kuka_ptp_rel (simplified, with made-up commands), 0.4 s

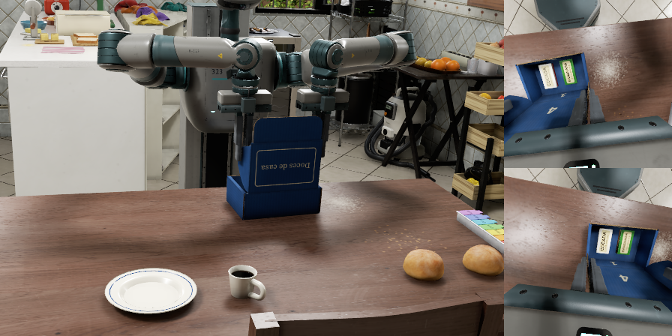R joints 108 26 -96 92 106 -92 66, 625 -106 162, 0 0 -100, 1 100 0, 8. L joints 110 26 -98 92 108 -90 66, 623 103 163, 0 0 -100, -2 100 0, 8. Torso joints 515. Base. Camera 2174 -563 672, -90 28 -32, 28 96 5

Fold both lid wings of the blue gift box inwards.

R: PTP_REL {A1 1.30, A2 -1.69, A3 -2.11, A4 -0.89, A5 1.38, A6 1.58, A7 19.17}
R: GRIP(8.7)
L: PTP_REL {A1 1.32, A2 -1.66, A3 -2.19, A4 -0.98, A5 1.44, A6 1.71, A7 18.52}
L: GRIP(8.8)
